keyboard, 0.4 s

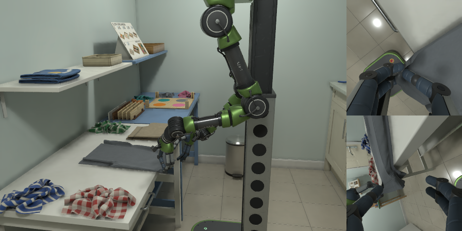R 5 644 1511, -58 50 -64, 31 87 39, 80, tips 0 -49 145, 12 48 147, -12 48 147. L -59 630 1308, -9 100 2, -60 -7 80, 0, tips 0 5 141, 12 -9 145, -12 -6 144. Base. Camera 1451, -1 28 96, 100 3 0

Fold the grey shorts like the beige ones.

R> a21 f13 s19 k1 j12
